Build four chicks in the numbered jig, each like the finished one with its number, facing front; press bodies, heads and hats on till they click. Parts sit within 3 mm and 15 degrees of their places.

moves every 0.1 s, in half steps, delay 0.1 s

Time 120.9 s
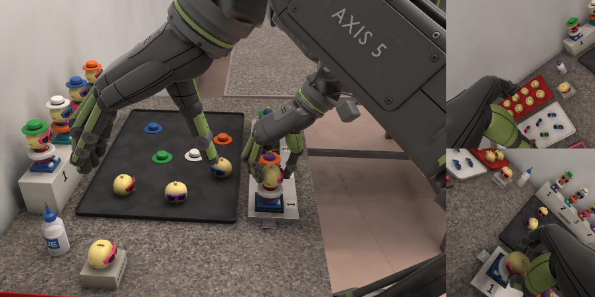C533 R521612408498600500400498495034t515522624i524571625m506571625r490543556l478542551e528546481 L481559340501600500600499493096t515512623i521394624m504394625r487393622l472396602e553542288

hold
R502508504
R502500504
R502494504
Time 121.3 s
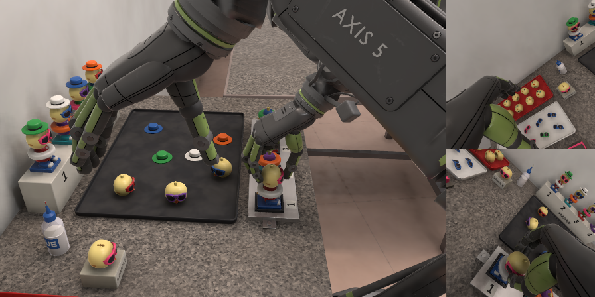C533 R521612408498600500400498495034t515522624i524571625m506571625r490543556l478542551e528546481 L481559340501600500600499493096t515512623i521394624m504394625r487393622l472396602e553542288

R502492504
R503492501e498488496
R503494501e498492501
Re500500500
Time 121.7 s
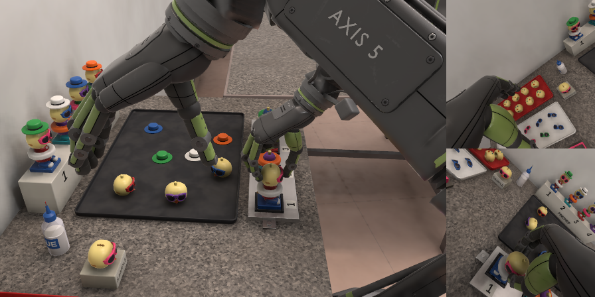C533 R521611408499600500400499495034t515522624i524571625m506571625r490543556l478542551e528545481 L481559340501600500600499493096t515512623i521394624m504394625r487393622l472396602e553542288

hold
hold
hold
hold
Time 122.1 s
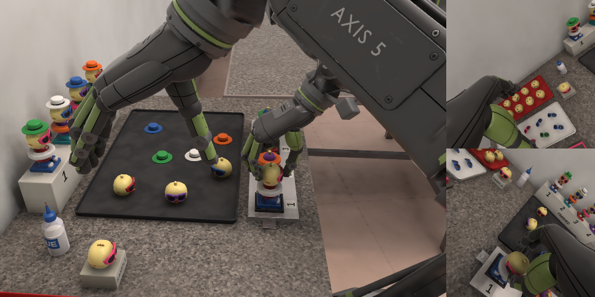C533 R521611408499600500400499495034t515522624i524571625m506571625r490543556l478542551e528545481 L481559340501600500600499493096t515512623i521394624m504394625r487393622l472396602e553541288

hold
R503500501
R503502501t502524493i499488497m500488496
R503502501t500508499i499496499m500496499
